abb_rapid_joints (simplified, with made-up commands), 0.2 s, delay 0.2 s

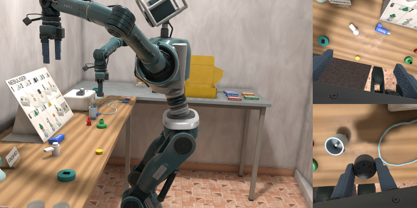R joints 108 43 -113 123 -85 74 -112, 368 -151 133, 0 0 -100, 14 -99 0, 37. L joints 147 52 -130 88 121 -100 26, 441 351 374, 0 0 -100, 0 -100 0, 110. Torso joints 381. Base. Camera 7 1524 522, 3 -97 -25, -100 -4 4
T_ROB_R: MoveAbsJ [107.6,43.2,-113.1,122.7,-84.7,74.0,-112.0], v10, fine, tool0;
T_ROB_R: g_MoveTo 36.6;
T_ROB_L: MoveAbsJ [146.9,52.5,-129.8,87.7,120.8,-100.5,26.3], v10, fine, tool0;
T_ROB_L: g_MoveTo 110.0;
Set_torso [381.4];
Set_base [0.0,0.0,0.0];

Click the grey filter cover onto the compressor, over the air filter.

T_ROB_R: MoveAbsJ [109.1,52.8,-115.1,109.4,-82.6,77.4,-126.2], v400, fine, tool0;
T_ROB_R: g_MoveTo 0.1;
T_ROB_L: MoveAbsJ [146.9,52.5,-129.9,87.8,120.8,-100.4,26.3], v10, fine, tool0;
Set_torso [382.3];
Set_base [0.0,0.2,0.0];
